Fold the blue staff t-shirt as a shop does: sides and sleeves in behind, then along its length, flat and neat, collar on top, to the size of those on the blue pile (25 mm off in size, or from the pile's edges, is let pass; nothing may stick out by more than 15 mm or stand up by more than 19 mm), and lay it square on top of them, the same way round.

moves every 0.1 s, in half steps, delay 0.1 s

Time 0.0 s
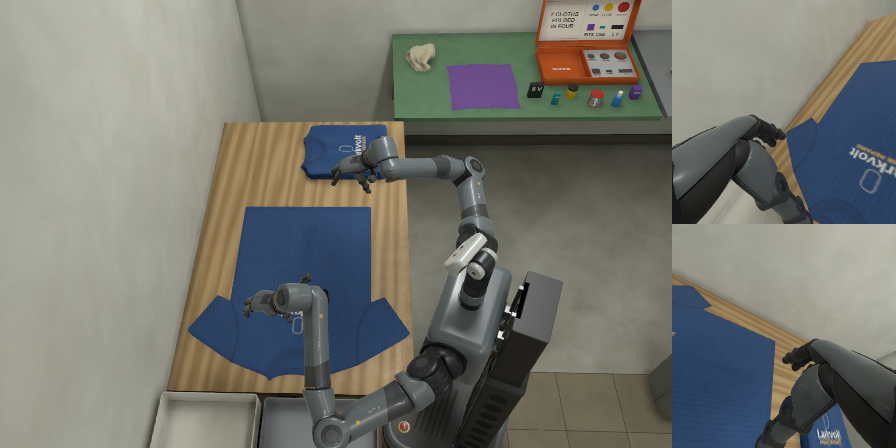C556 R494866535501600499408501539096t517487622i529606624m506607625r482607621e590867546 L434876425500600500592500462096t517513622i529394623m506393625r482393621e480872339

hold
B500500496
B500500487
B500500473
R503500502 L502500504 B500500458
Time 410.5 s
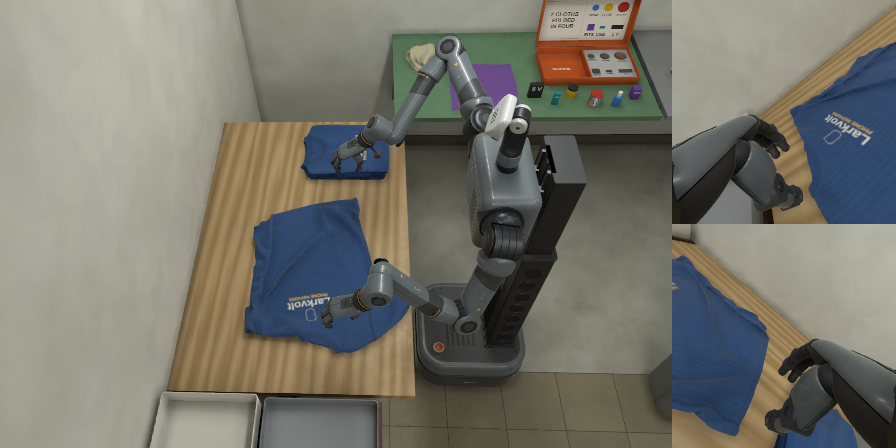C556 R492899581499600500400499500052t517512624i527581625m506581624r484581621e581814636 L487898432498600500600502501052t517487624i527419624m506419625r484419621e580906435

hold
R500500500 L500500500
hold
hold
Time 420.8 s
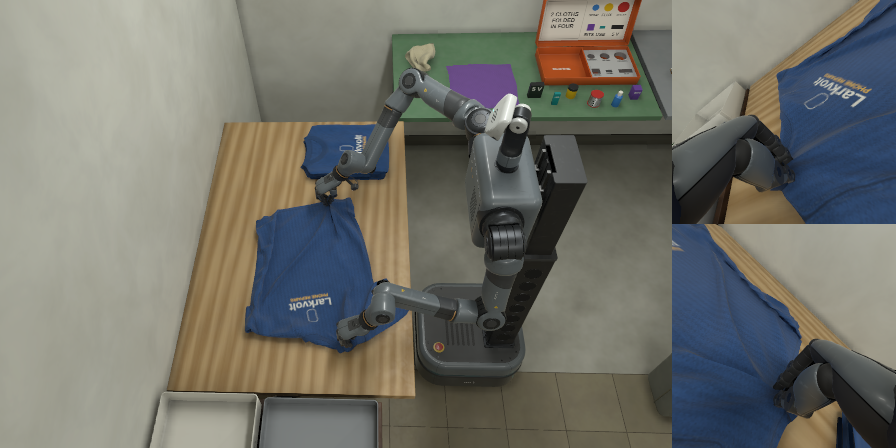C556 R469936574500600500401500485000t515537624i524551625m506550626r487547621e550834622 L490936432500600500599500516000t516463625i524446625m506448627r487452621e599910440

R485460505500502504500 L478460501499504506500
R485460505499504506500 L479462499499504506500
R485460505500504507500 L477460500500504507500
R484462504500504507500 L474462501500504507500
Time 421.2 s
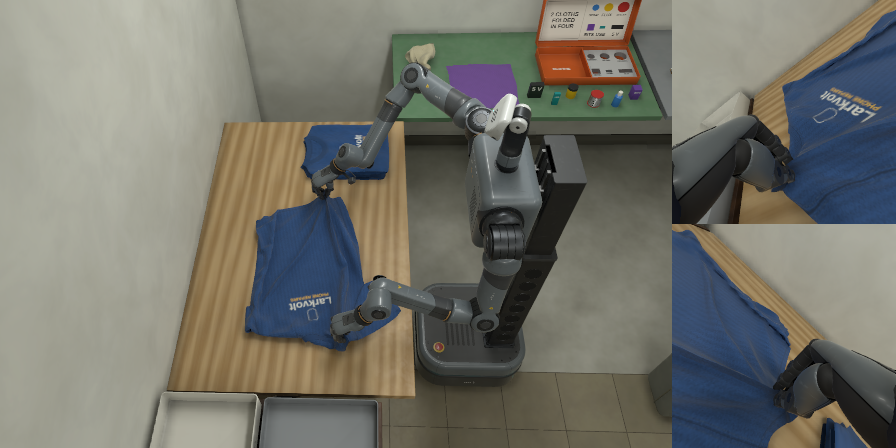C556 R466928575497600499401497487000t515537624i524551625m506550626r487547621e552830623 L485927432496600499599504513000t516463625i524446625m506448627r487452621e594909438

R484464504498504508500 L474464501500504507500
R485468505499504506500e507488504 L474468501499502506500
R485470505500502507500e501486498 L474470501499502506500
R484472504500502507500 L477474500499504506500
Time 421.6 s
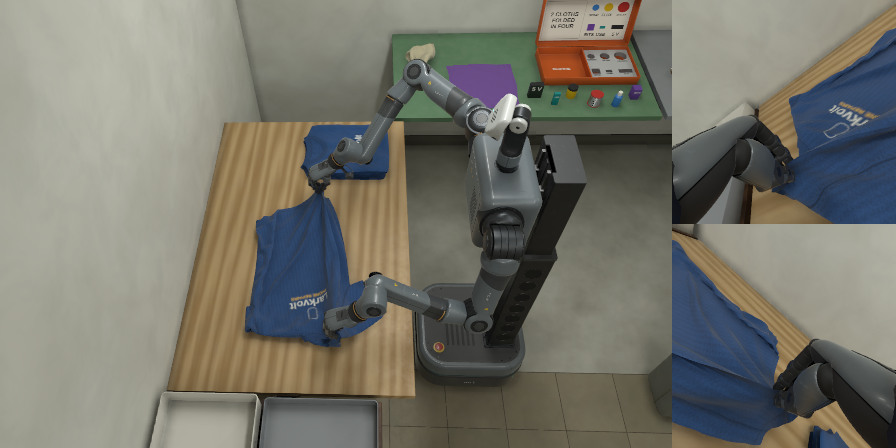C556 R462920576492600499401492490000t515537624i524551625m506550626r487547621e553827624 L479919432491600499599509510000t516463625i524446625m506448627r487452621e589908437

R486476503500504504500 L479478499499502506500
R489478503500504504500 L481482500500502504500
R491484504500502504500 L483486501500502504500
R495492501 L490490501
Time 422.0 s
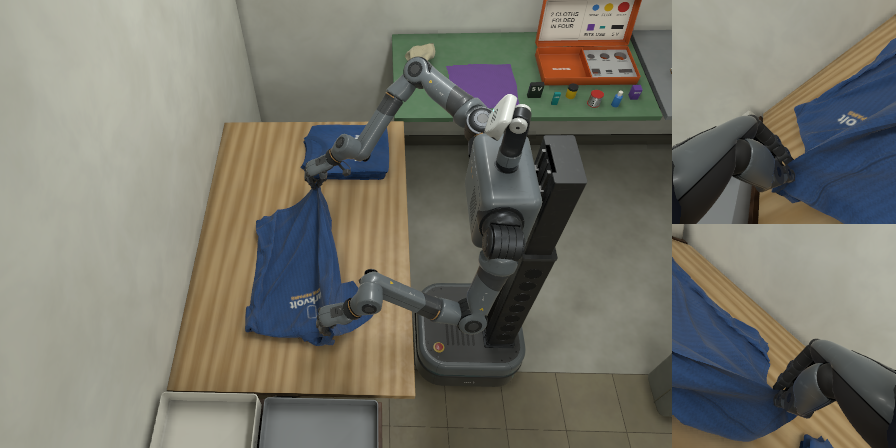C556 R459915577487599499401487493000t515537624i524551625m506550626r487547621e554825624 L474915432487599498599513508000t516463625i524446625m506448627r487452621e584907436

hold
hold
L501500498
hold
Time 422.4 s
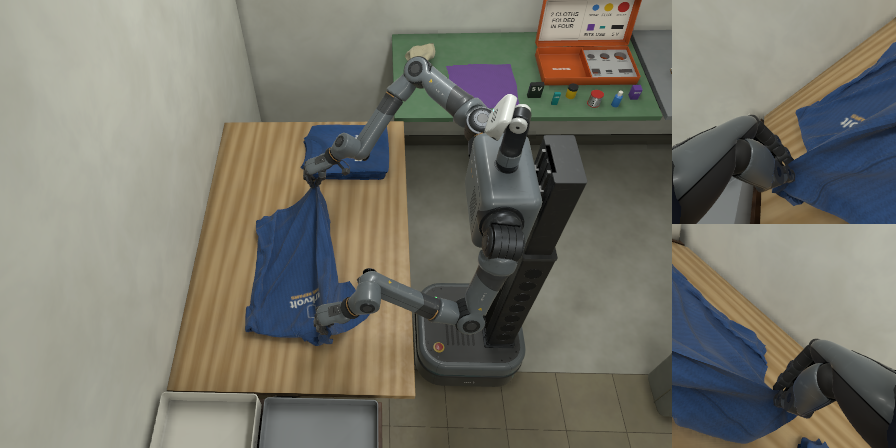C556 R458914577486599499401486493000t515537624i524551625m506550626r487547621e554825624 L473913432486599498599514508000t516463625i524446625m506448627r487452621e583907436

hold
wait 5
R492490505499500502500 L490490497
R485480510 L481480493501502503500
R480474509500500504500 L477476496500502504500
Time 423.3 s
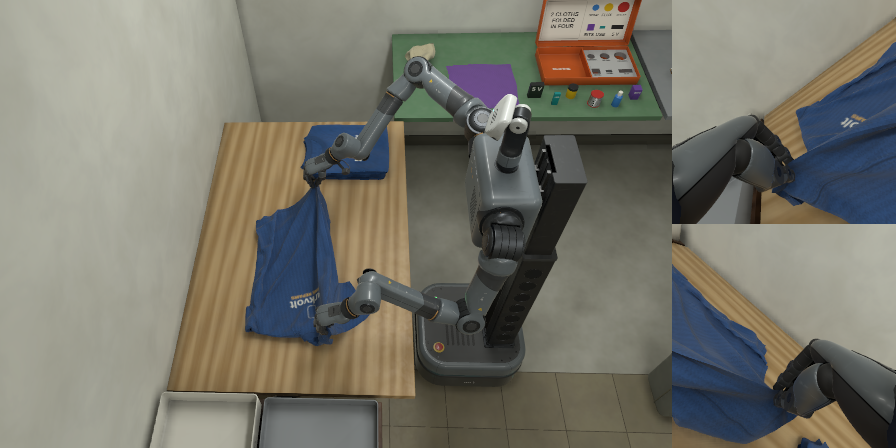C556 R457913577486599499401486493000t515537624i524551625m506550626r487547621e554825624 L472913432486599498599514508000t516463625i524446625m506448627r487452621e582907436

R481472505500502504500 L475474499500500504500
R479470504500502504500 L473470502500500504500
R477466503501500505500 L470466503500500507500
R476464502501500505500 L468466502500502507500
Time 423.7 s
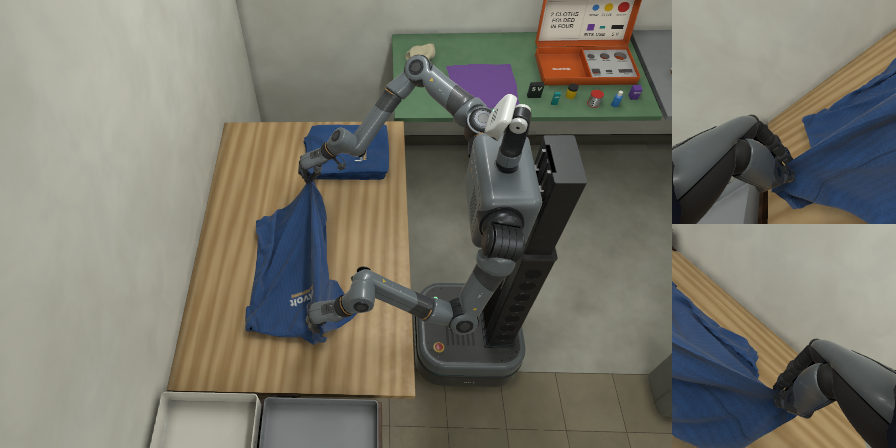C556 R453907579483599499402483494000t515537624i524551625m506550626r487547621e554823624 L466907432483599498598517507000t516463625i524446625m506448627r487452621e577904435

R476462502499502506500 L467464501499502506500
R476460502499502506500 L467462501499502506500
R475458503500502507500 L466458503500500507500
R473454502500502507500e494480490 L464458502500500507500
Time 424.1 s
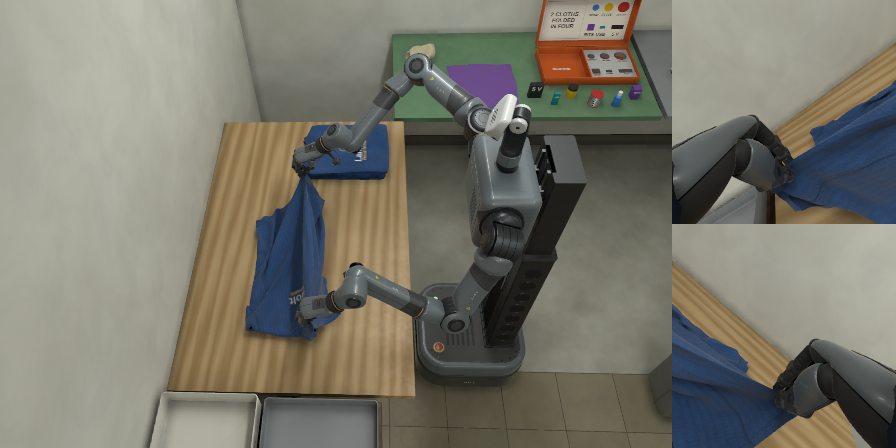C556 R447899579479598499402479495000t515537624i524551625m506550626r487547621e553821623 L459899432478598498597522506000t516463625i524446625m506448627r487452621e570901434

R472452504500500507500 L462456501499502506500
R472450504500500507500 L462456501499502506500
R473448502500502507500 L461454502500502507500
R473446502499502506500 L463452503499502509500
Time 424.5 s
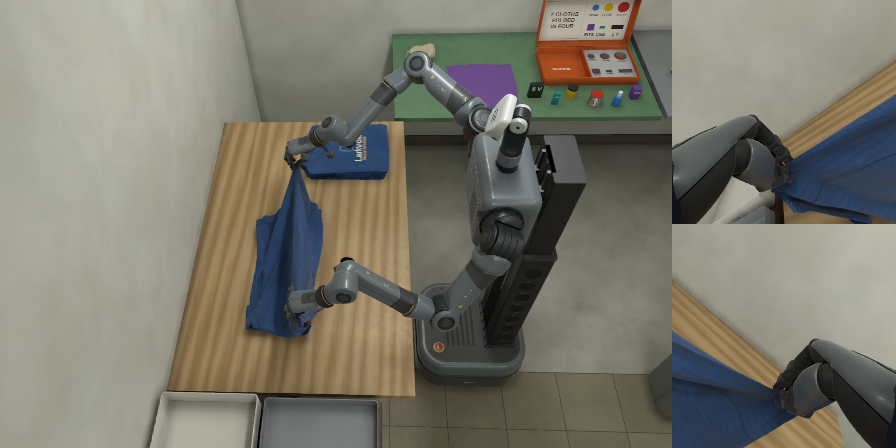C556 R441889580474596499404474495000t515537624i524551625m506550626r487547621e553817621 L450890432474596498596526505000t516463625i524446625m506448627r487452621e561897434

R472446504500502507500 L461450502499500509500
R473442502499502509500 L461448502499500509500
R473442502500502512500e497480489 L461446502500502512500
R472438504500502512500e497482489 L460446501500502512500
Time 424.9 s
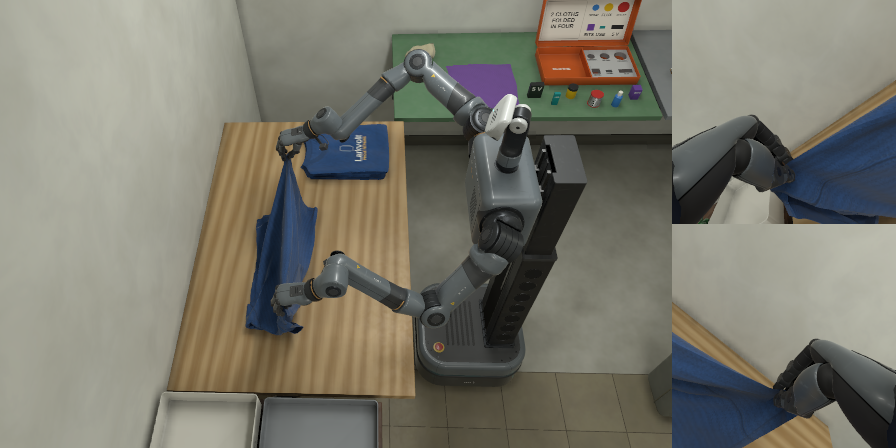C556 R434877580468595499405468497000t515537624i524551625m506550626r487547621e552814619 L441879433468595498595532504000t516463625i524446625m506448627r487452621e553891434

R473436502501502510500 L460446501500502512500
R473436502500502512500 L460444501500502512500
R471434501500500512500 L459444503500502512500
R473434502500500512500 L461442502500500512500
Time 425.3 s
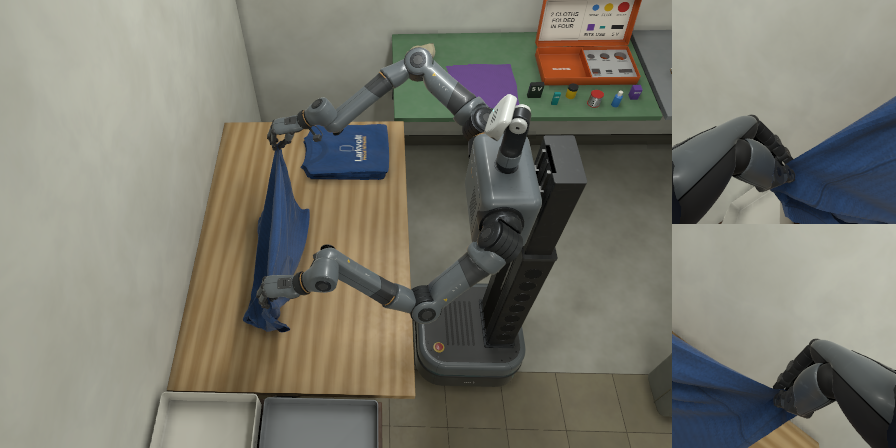C556 R428863581460592499408460498000t515537624i524551625m506550626r487547621e551811617 L432868433460592499592540502000t516463625i524446625m506448627r487452621e546884435

R473430502500502512500 L464444502500500512500
R476430502500502512500e495480485 L467444501500502512500
R478432501500502512500 L468446502499502513500
R482434499500502512500 L472446500499502513500
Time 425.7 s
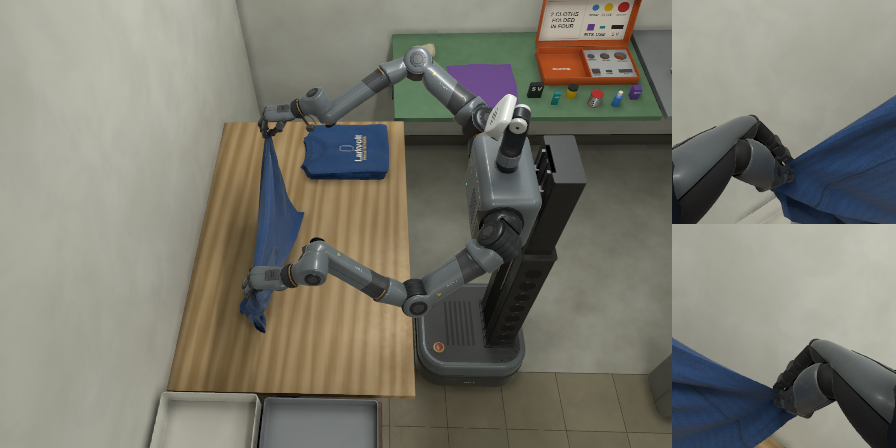C556 R421849581453588500412453499000t515537624i524551625m506550626r487547621e550808614 L423855434453588499588547502000t516463625i524446625m506448627r487452621e539876436

R484434500498502511500 L477448500500502512500
R486434501499500509500 L478450501499500509500
R487434502500500507500 L481452500500500507500
R488436500500500507500e497478482 L484452500500500507500
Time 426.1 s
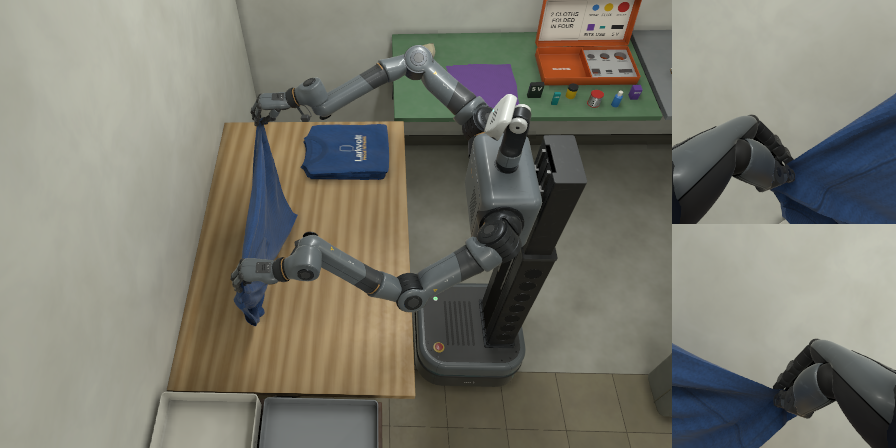C556 R417834581446584500416446500000t515537624i524551625m506550626r487547621e549805612 L417844434446584499584554500000t516462625i524446625m506448627r487452621e535869437

R489436498500500507500e498478480 L484454500500500507500
R489438498500500507500e497482482 L484458500
R489440498500500507500e496484484 L486460501500500504500
R490442497500500507500e496486484 L487460502500500507500
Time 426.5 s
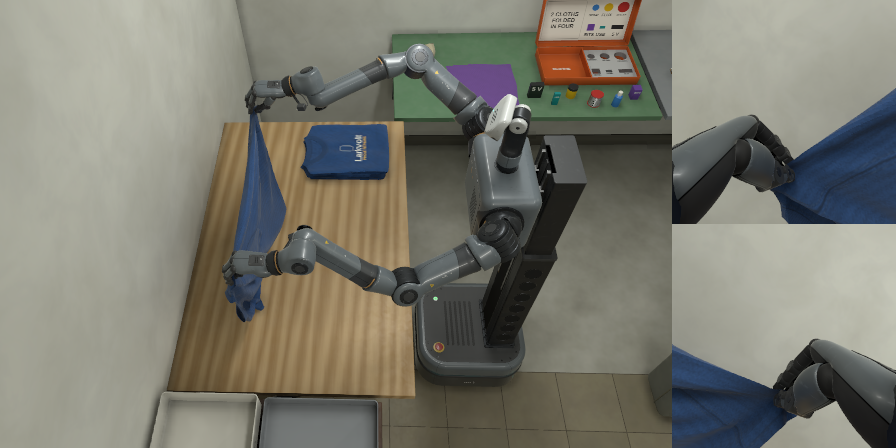C556 R414821581442582500418442500000t515537624i524551625m506550626r487547621e549801608 L413835434443582500582557500000t516462625i524446625m506448627r487452621e531861438

R492444498500502507500e497486482 L490462501500500507500
R494446499500502507500 L491464499499500506500
R494448499500500507500 L492466498500500504500
R495450497 L494468499500500504500
